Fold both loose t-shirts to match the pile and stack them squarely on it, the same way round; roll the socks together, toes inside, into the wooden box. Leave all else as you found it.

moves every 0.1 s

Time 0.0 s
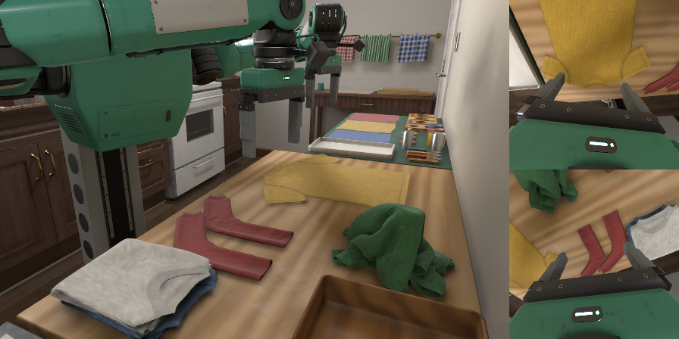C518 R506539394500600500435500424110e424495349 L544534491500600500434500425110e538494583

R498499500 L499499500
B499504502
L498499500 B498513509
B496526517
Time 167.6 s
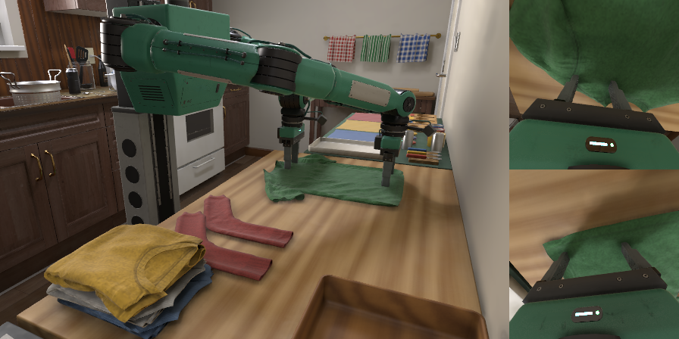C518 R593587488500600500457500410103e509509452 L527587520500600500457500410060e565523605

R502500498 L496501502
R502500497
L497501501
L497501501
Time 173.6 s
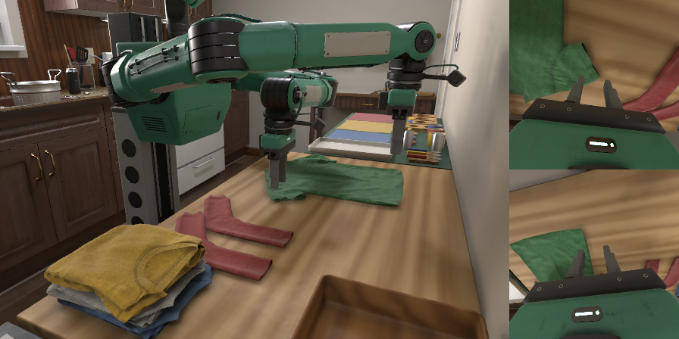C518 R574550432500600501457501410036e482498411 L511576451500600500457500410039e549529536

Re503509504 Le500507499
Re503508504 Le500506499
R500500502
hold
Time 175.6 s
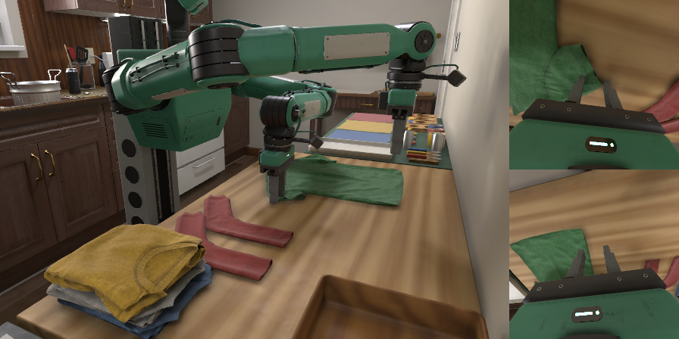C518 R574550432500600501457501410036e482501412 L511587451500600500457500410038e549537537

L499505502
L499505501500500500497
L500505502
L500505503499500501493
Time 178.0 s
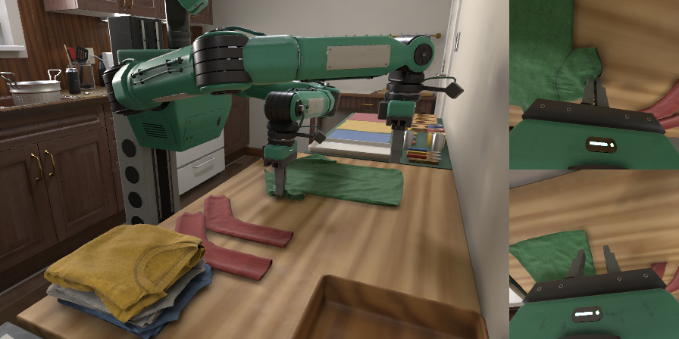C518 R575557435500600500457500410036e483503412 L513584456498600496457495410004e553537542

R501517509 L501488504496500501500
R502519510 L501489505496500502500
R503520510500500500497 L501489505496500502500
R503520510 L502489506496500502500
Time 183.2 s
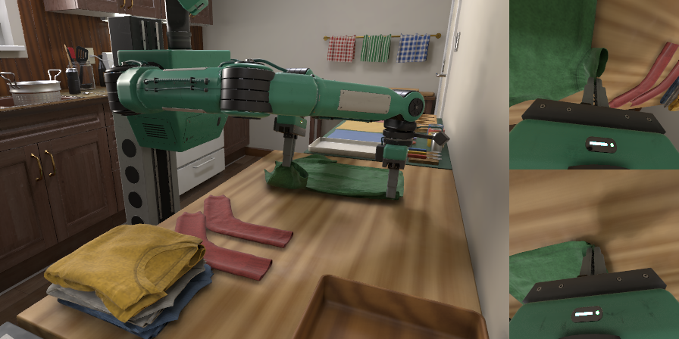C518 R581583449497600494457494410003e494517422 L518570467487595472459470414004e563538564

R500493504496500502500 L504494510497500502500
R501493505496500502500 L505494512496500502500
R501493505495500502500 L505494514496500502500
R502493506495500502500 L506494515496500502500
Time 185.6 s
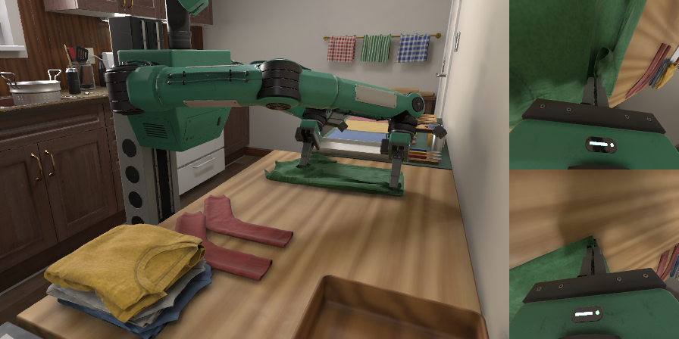C518 R586583461479587455463451421003e511517455 L533581500473577442467436430003e559559622

L500504502e499499505
hold
hold
hold
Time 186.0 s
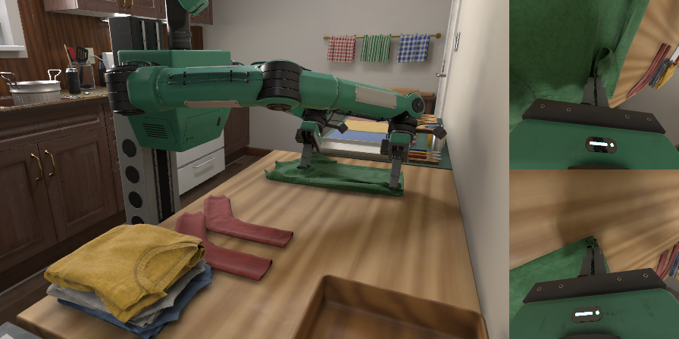C518 R587583461478586454463450422003e511517456 L534582500473577442467436431003e559558623

hold
hold
R498500499 L499499499
R498500498
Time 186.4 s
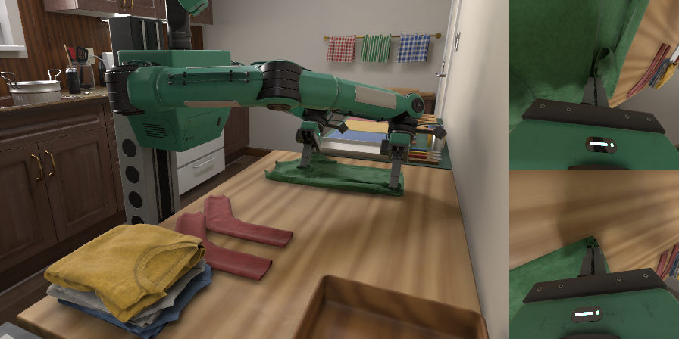C518 R587583461478586454463450422003e511517456 L534582500473577442467436431003e559558623

hold
L499499499
hold
hold
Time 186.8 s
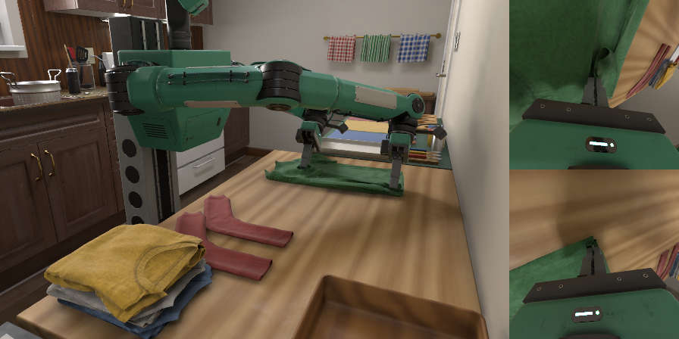C518 R586583461478586455463450422003e511517456 L534582500473577442467436431003e559558623

R498499499500500500510 L498500500500500500510
R498499498500500500508 L498500500500500500507
hold
R498499499500500500497 L500499500
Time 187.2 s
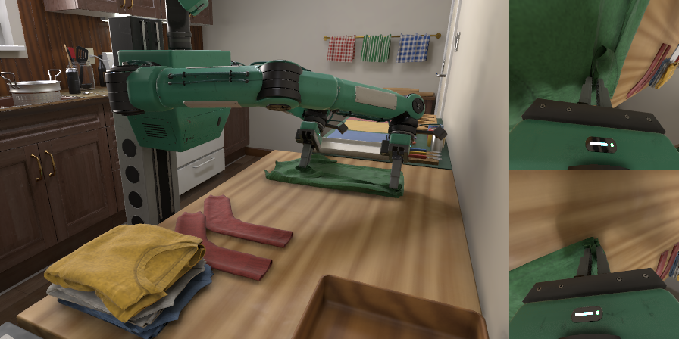C518 R586583460478586455463450422006e511517455 L534582500473577442467436431010e559558623

hold
R498499500500500500504
hold
hold
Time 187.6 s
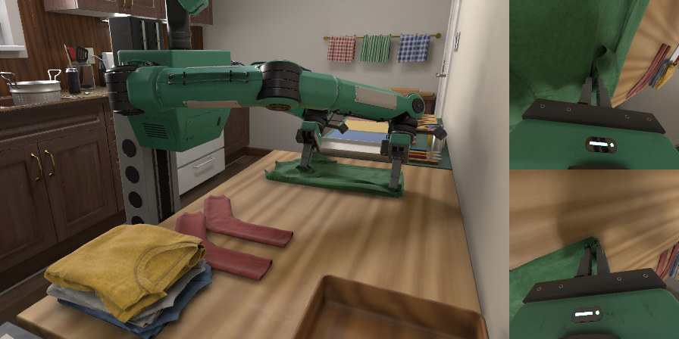C518 R586583460478586454463450422010e511517455 L534582500473577442467436431010e559558623

hold
R498499499500500499505 L498500500500500500505
L499500500
R499499500 L500499501501500499500
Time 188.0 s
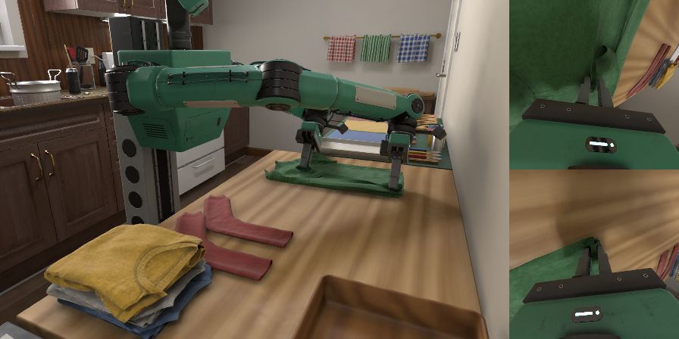C518 R586583460479586454463450422015e511517455 L534582500473577442467436431015e559558623

R500499502501500500500 L500499503
R500499504501500500503 L501499505502500499504
R501498505501500499500 L502499506503500499500
R502498506501500499500 L502498507502500499500
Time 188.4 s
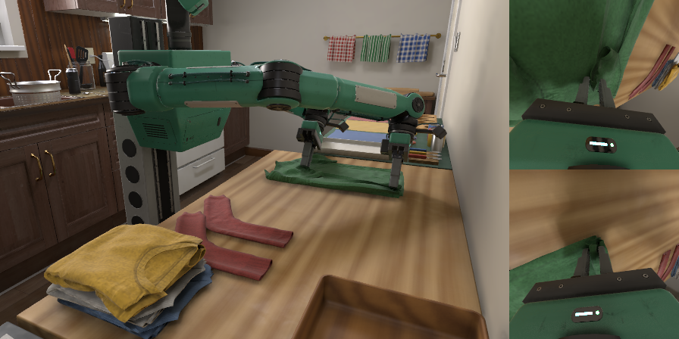C518 R587583462479587456463451421018e511517456 L535582503474579444466438429019e559557624

R502498507502500499500 L502499508502500499500
R501498507502500499504 L503499509503500499504
R501497505502500499500 L503497508503500498500
R501495505503500498500 L502496507503500498500
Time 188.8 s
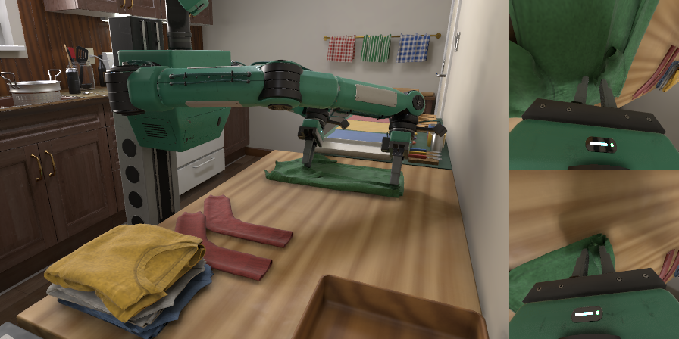C518 R589583465480589458462454420022e512517458 L537582506476581447465442426023e559555626

R500492505504500498500 L502493507504500498500
R499489504504500498504 L503489508505500498503
R499486504505500498500 L503487508505500498500
R499485504505500498500 L503486507504500498500
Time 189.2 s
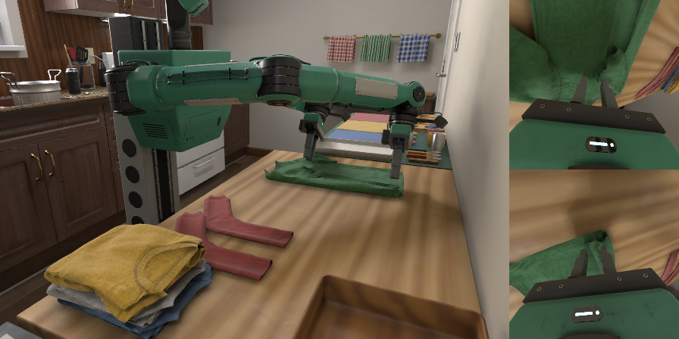C518 R589578467483592465461461417026e511515455 L539577510478585453464448423026e561551626

R498491503 L501491504503500498500
hold
hold
hold
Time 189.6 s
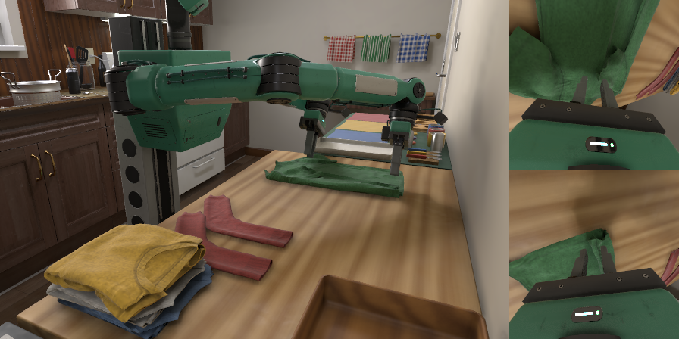C518 R589576468484593466461462416026e510513454 L539576511479587455463450422026e561549626

R494495497502500499500 L501496505501500500500
R490491494503500498500 L504493510503500499500
R487489492504500497500 L506490512504500498500
R486489493505500498500 L507490512504500498500
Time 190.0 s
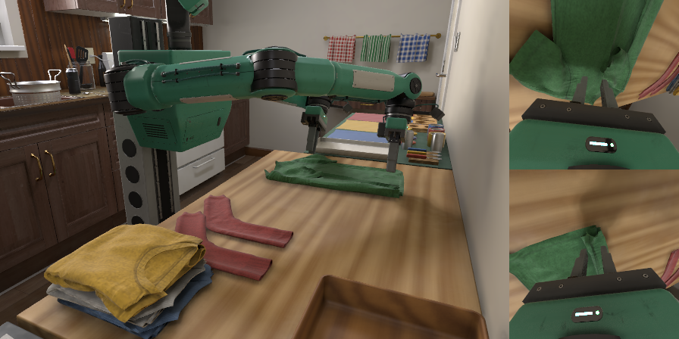C518 R585573465487595470460467415026e507510446 L541573515481589458462454420026e561547628

R485488493505500498500e489491477 L509490513504500498500
R484488494505500497500e488491476 L511490514505500498500
R483488494506500497500e485492474 L512489514505500498500
R481489495507500498500 L513488513506500497500
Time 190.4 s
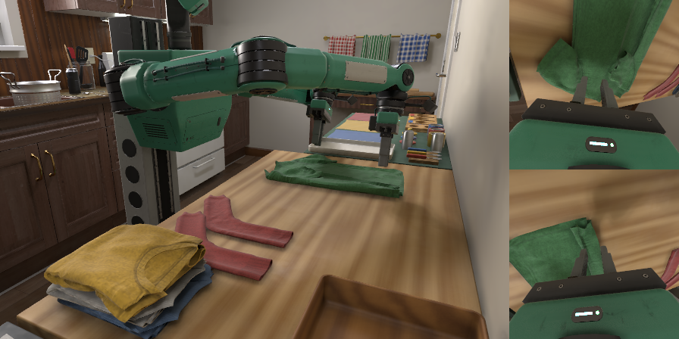C518 R578568463490597478459476412026e501506434 L547569521484592465461461417026e561542631

R480489497507501498500 L513488512506500497500
R480490499507501497500 L514489511506501497500
R479492502507500497500 L514489510506500497500
R478494504507500497500 L514490509506500497500
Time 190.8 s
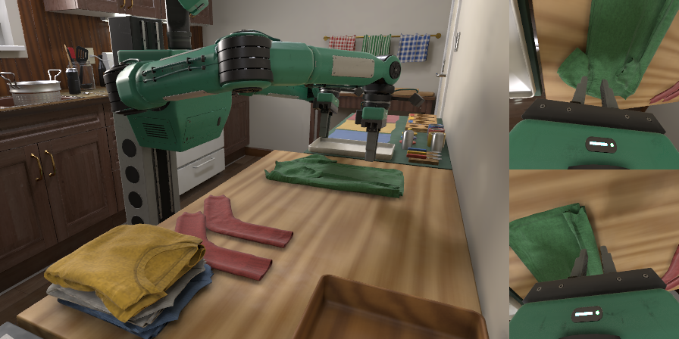C518 R569565463495599489457488410026e493504423 L554564526488596473459471414026e562537631

R477495508505500497500 L516491506506500497500
R475497511503500499500 L518491504505500498500
R471498516503500499500 L522491502505500498500
R467497519 L525491500505500497500
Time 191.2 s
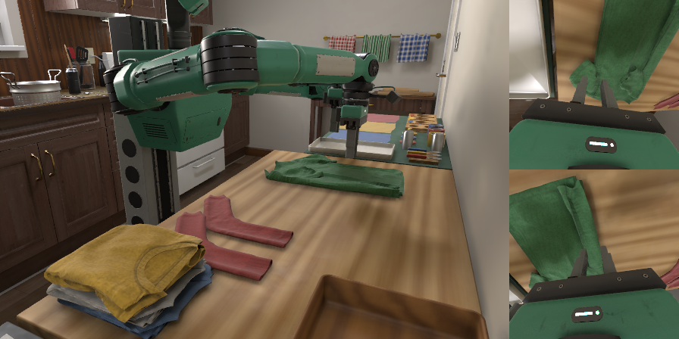C518 R558564469498600494457493410026e486503415 L563560528491598481458479412026e564534628

R464497522502500500500e490496491 L529491498504500497500
R464498523502500500500e491497492 L531492497504500498500
R465499524502500499500e493498494 L533492496505500498500
R467499524503500499500e495498496 L534492494505500497500
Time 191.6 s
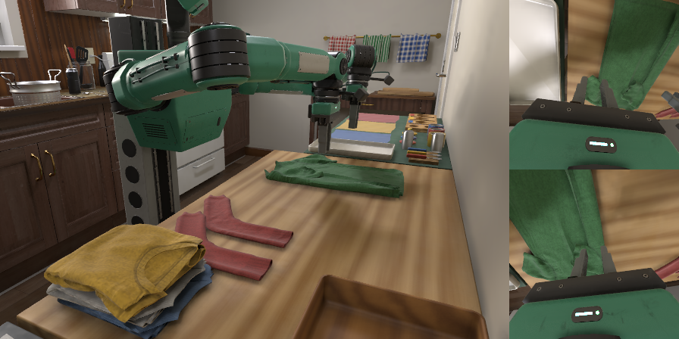C518 R542563480499600496457496410026e481501411 L578557526494599488457486411026e566530622

R471498523 L534492493504500497500
R477498522502500500500 L533493492504500497500
R486499521502500500500 L531494492505500497500e505488478
R493500521 L528494492505499497500e504488479
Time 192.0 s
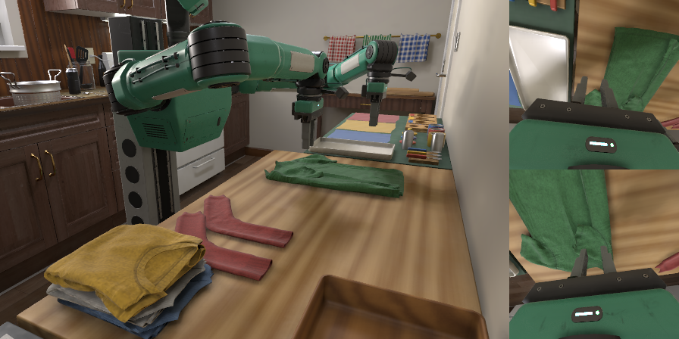C518 R534563488500600499457499410026e481501412 L591555523497600494457493410026e568526613

R499502527 L523494493504499497500e504485481
R504503533 L518495493504500498500e502482483
R508504537 L515495494e502485484
R510505540 L512496494501500499500e501495487
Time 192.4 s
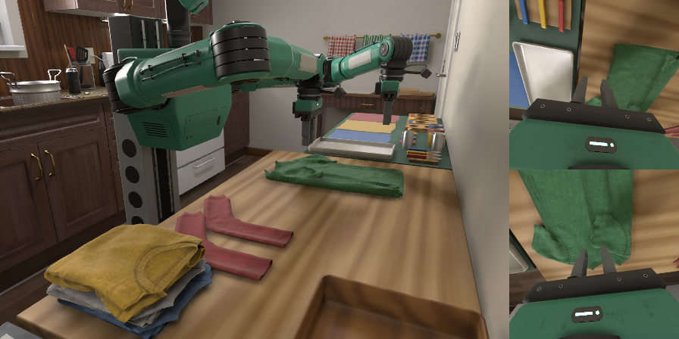C518 R537565504500600499457499410026e491500421 L601552520499600500457499410026e569519606

R512506540 L510497495e501499488
R512505536 L509496494500500499500
R506502521
R500501506 L499499498
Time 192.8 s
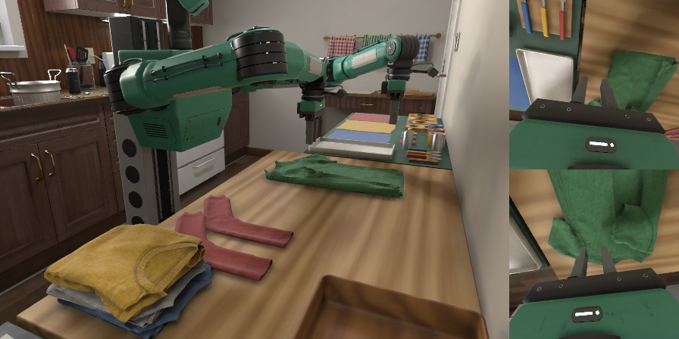C518 R541567517499600499457499410026e500502434 L604552518500600500457500410026e570518602

hold
R499499499
L499499500
R500499502 L500499499
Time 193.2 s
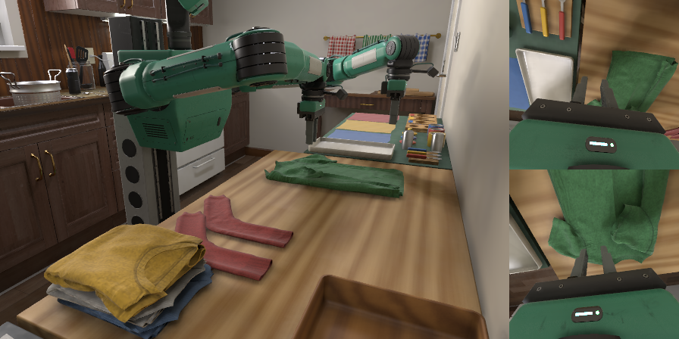C518 R541567517500600499457499410026e500502434 L604552518500600500457500410026e570518602

R501499505 L500499497500500500503
R502500508 L499498496
R504501512500500499503 L499498496
R506502515 L500498495
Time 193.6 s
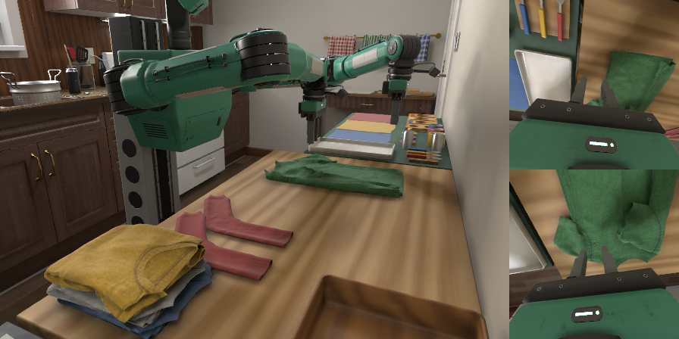C518 R543567520500600499457499410029e502502437 L605551516500600500457500410029e570518601

R507502518 L501498495
R508503520 L500498494
R508505521501500500505 L500499494
R508507520 L500498494
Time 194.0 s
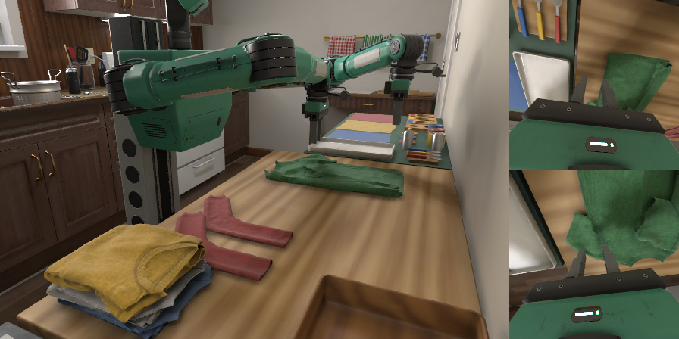C518 R547570530500600500457500410034e506504446 L606551514500600500457500410029e570518598

R508508519500500500500 L500498494
R507508518 L500498493
R505508516500500499504 L501498494
R504510512 L501498494
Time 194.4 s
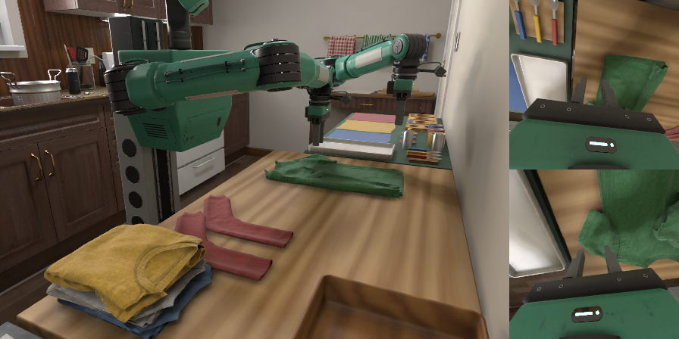C518 R551574538500600499457499410038e509507454 L606551511500600500457500410029e570517595

R503511508 L500498494500500500503
R501511506 L500498494
R501512505 L500498494
R500513504 L500498494
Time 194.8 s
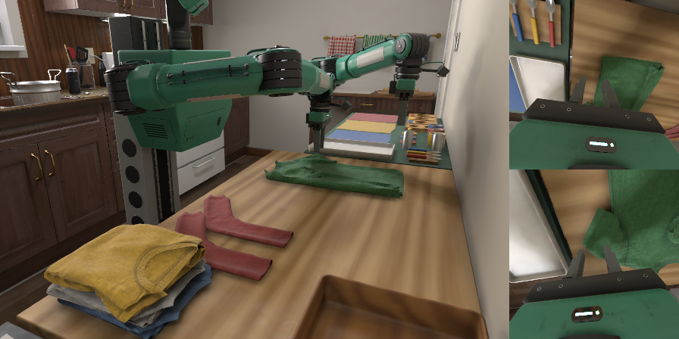C518 R552579540500600499457500410038e511510458 L607551509500600500457500410032e570517592

R500514503e502506505 L500498495
R500513502 L500498496
R499512501 L499499497
R499510501 L499499498
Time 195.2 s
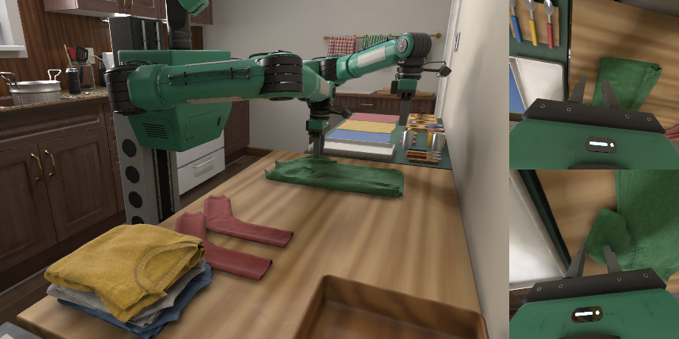C518 R552585542500600500457500410038e512513459 L607550507500600500457500410032e570517590

R499508500
R499506500
R499504500
hold
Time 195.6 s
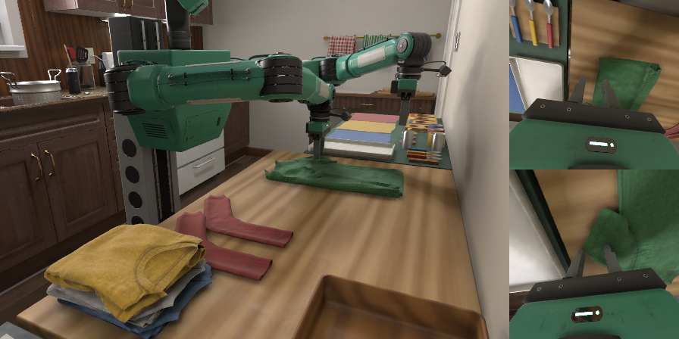C518 R552587542500600499457500410038e512514460 L607550507500600500457500410032e569517590

R499504499500500500494
R498504498
R498504497501500500490
R497504497
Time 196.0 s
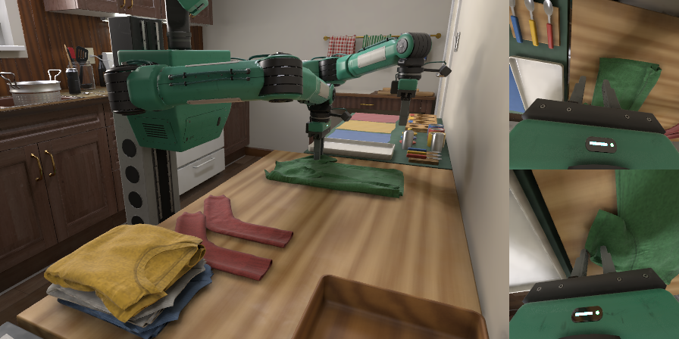C518 R552587541500600500457500410025e512514459 L607550507500600500457500410032e570517590

R497504497500500500494
R497504496500500500500
R497504496501500500494
R497504495
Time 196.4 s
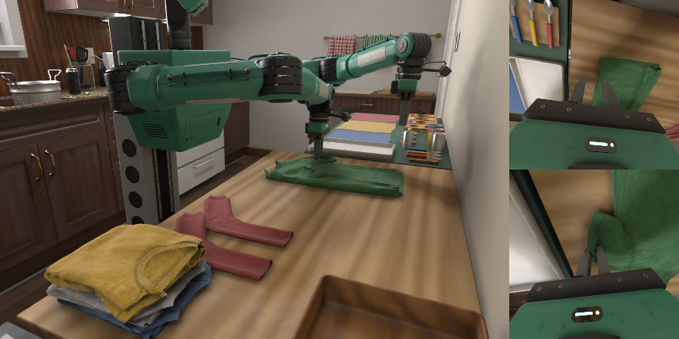C518 R551587540500600500457500410013e511514458 L607550507500600500457500410032e570517590

R497504496500500500496
R497504496
R497504496500500500495
R497504495
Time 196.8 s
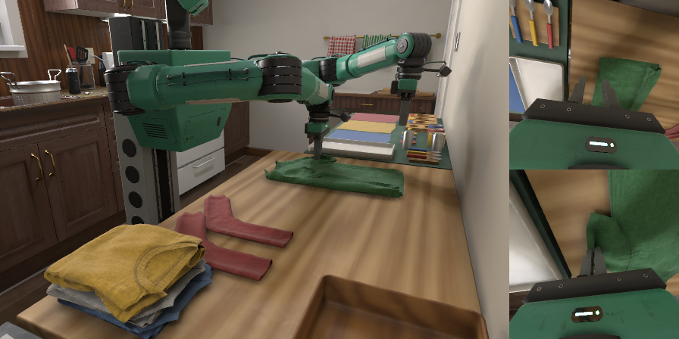C518 R551587539500600500457500410004e511513457 L607550507500600500457500410032e569517590

R497504496
R497504497
hold
R498504498
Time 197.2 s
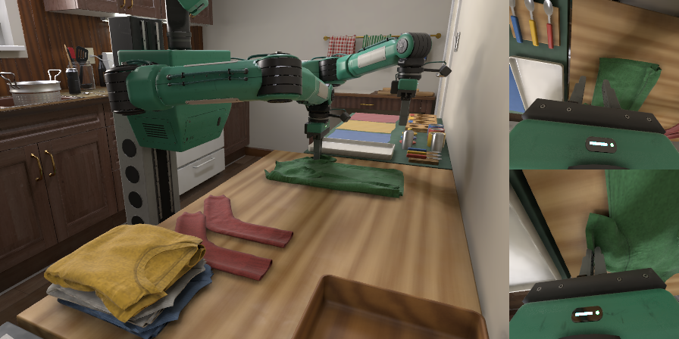C518 R551587539500600500457500410004e511513456 L607550507500600500457500410032e569517590

hold
hold
R498501498501500500500 L498504498
R498498497 L497509497
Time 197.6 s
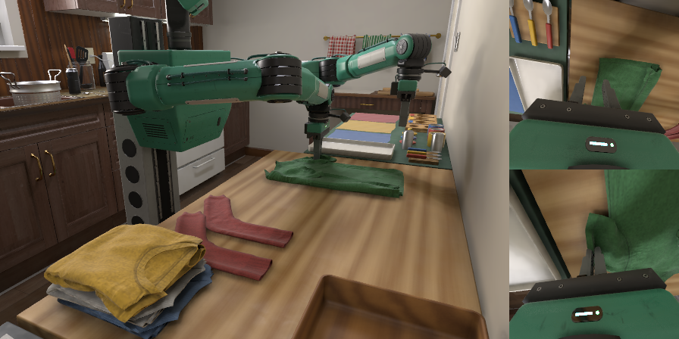C518 R550587538500600500457501410004e511513455 L607551507500600500457500410032e570517590

R498494497502500499500 L497512496
R497491498503500498500 L496514495
R497489498504500498500 L495516494
R498488498504500499500 L496517494
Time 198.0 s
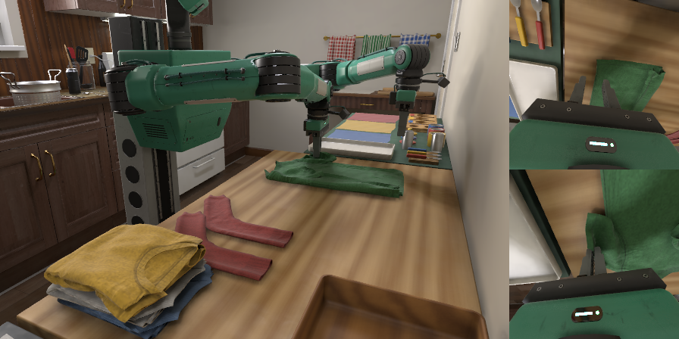C518 R550583537503600505457506410004e509512452 L606559504500600500457500410032e570521589

R498488497503500499500 L496518494e500507496
R497489496503500498500 L496519494
R497489496505500497500 L496519494
R497489495505500497500 L496519493
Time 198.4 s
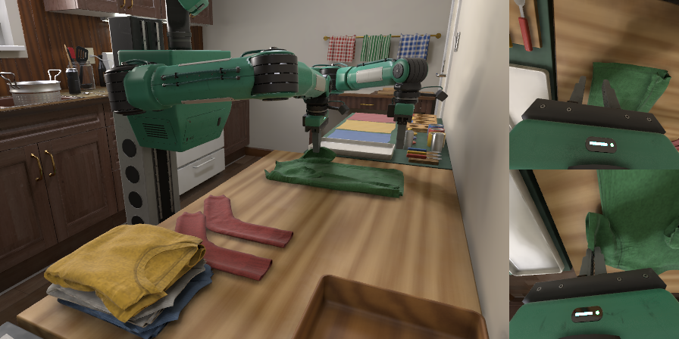C518 R549579536506599511457513411004e507511446 L605568501500600500457500410032e569524588

R496491494505500498500 L496519494
R496491494505500498500 L496517494
R496492494504500498500 L496516494
R496493495504500498500 L497515495
